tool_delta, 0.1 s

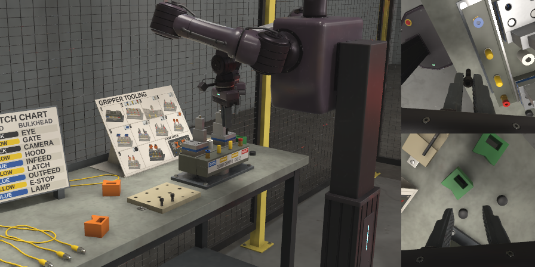R 129 496 2252, 0 100 0, 99 0 13, 38. L 96 455 1870, 8 100 3, -42 0 91, 12. Base. Camera 657, 0 25 97, 100 -1 0

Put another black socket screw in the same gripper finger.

R500500500 L467542484500500511488 B500500500
